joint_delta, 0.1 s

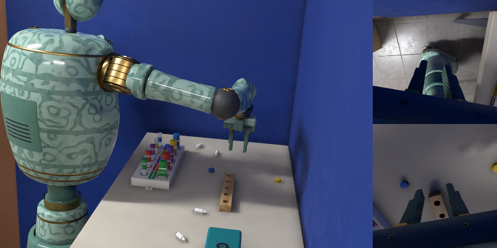R joints 68 70 -70 96 113 -103 34, 446 -427 104, -1 1 -100, 40 -92 -1, 40. L joints 97 53 -94 121 123 -107 -66, 400 221 176, 0 1 -100, 22 -98 -1, 28. Torso joints 374. Base. Camera -1013 -1267 731, 77 56 -31, 61 -79 5

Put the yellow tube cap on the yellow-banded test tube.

R481485518372484527367500 L500500500499500500500500 B500500500
